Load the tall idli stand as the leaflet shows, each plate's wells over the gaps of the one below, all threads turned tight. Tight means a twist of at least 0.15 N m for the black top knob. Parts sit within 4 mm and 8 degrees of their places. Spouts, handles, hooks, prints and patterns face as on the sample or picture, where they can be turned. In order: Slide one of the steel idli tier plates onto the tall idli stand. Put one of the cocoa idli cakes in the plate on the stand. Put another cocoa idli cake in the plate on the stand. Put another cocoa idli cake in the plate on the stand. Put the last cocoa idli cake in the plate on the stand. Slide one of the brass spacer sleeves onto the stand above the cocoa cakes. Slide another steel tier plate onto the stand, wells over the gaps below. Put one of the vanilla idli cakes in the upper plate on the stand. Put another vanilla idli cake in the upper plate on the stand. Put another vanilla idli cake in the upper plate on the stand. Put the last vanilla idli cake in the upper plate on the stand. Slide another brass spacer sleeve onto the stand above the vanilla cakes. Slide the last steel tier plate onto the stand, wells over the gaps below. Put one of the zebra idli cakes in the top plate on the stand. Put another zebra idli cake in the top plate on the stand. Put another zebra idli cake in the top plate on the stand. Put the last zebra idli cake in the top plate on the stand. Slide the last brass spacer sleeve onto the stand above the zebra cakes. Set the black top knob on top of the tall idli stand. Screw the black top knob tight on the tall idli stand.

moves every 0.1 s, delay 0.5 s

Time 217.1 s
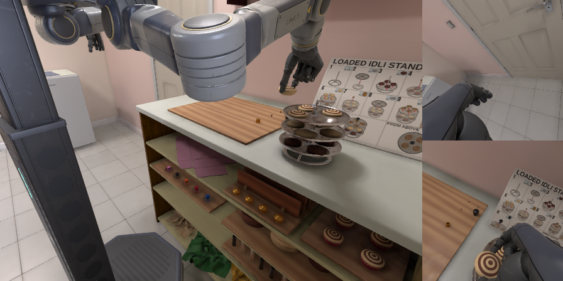C526 R561535407478596517574505567027t515517625i515573625m507544566r490541559l478541554e502508325 L358516546500600500499500400096t515512623i521394624m504394625r487393622l472396602e426480505

R507538492
R501531498500501499500e496515500
R498522500
R497513500
R498506500
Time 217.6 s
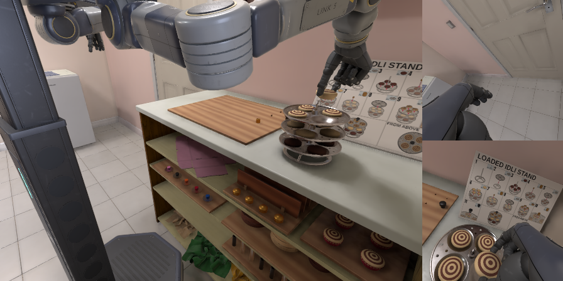C526 R579536390480596519584507553027t515517625i515573625m507544566r490541559l478541554e503504326 L358516546500600500499500400096t515512623i521394624m504394625r487393622l472396602e426480505

hold
hold
hold
R498500501t500502500i500497500
Rt500499500i500500501
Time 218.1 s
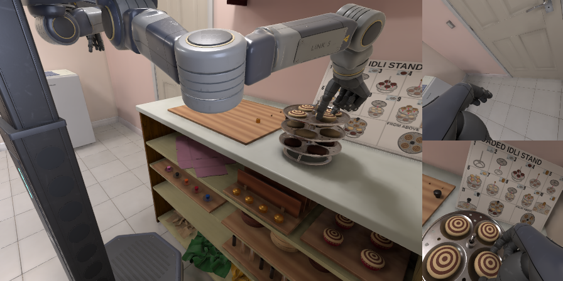C526 R580549389481596519585507552026t515517625i515573625m507544566r490541559l478541554e502512326 L358516546500600500499500400096t515512623i521394624m504394625r487393622l472396602e426480505

R499499501t500498500i500502500
R499497500t500497500i500503500
R499495500t500496500i500504499
R498492500i500506500m500500502r500500502l500500501
R498487500t500499500m500499505l501498503
R498481501m500499505l500499504
